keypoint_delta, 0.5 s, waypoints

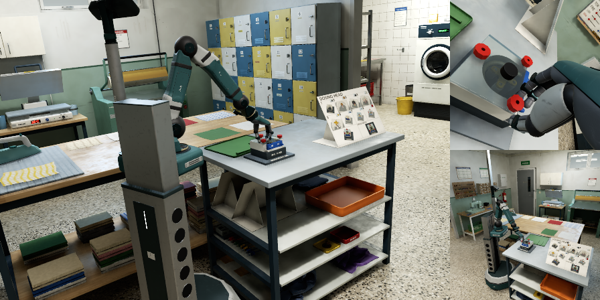R 148 507 1782, 0 100 0, 92 0 40, 25, tips 16 29 124, 25 71 126, 7 67 125. Base. Camera 624, -2 29 96, 100 8 0

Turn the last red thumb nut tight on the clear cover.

R510502520503499500494499499t500500500i498492499m500498500 B500500499
